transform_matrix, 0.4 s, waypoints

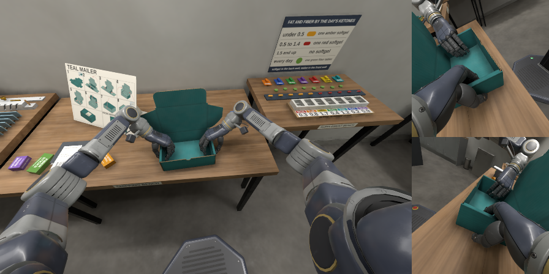R 511 -104 19, -27 17 -95, 2 98 17, 41, tips 16 24 125, 21 78 127, 4 80 127, -13 81 123, -29 81 111. L 511 115 20, -28 7 -96, 3 100 6, 9, tips 16 -33 124, 21 -56 125, 4 -57 124, -13 -66 119, -27 -64 109. Base. Head -9 50. Camera 106 -13 621, 63 -10 -77, -16 -99 0
right matrix: -0.963 0.021 -0.268 0.511 -0.027 0.985 0.173 -0.104 0.267 0.174 -0.948 0.019; gripper: 0.041; thumb: 0.016 0.024 0.125; index: 0.021 0.078 0.127; middle: 0.004 0.080 0.127; ring: -0.013 0.081 0.123; little: -0.029 0.081 0.111
left matrix: -0.961 0.028 -0.276 0.511 0.009 0.998 0.068 0.115 0.277 0.062 -0.959 0.020; gripper: 0.009; thumb: 0.016 -0.033 0.124; index: 0.021 -0.056 0.125; middle: 0.004 -0.057 0.124; ring: -0.013 -0.066 0.119; little: -0.027 -0.064 0.109
base: 0.000 0.000 0.000
head: -0.161 0.876

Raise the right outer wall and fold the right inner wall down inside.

right matrix: -0.943 0.028 -0.330 0.507 -0.026 0.987 0.158 -0.104 0.330 0.158 -0.931 0.018; gripper: 0.096; thumb: 0.014 -0.017 0.121; index: 0.021 0.096 0.125; middle: 0.004 0.096 0.125; ring: -0.012 0.097 0.122; little: -0.027 0.097 0.106
left matrix: -0.957 0.031 -0.287 0.511 0.009 0.997 0.076 0.115 0.289 0.070 -0.955 0.021; gripper: 0.047; thumb: 0.015 -0.012 0.124; index: 0.021 -0.085 0.124; middle: 0.004 -0.078 0.125; ring: -0.013 -0.092 0.121; little: -0.027 -0.082 0.109
base: 0.000 0.000 0.001
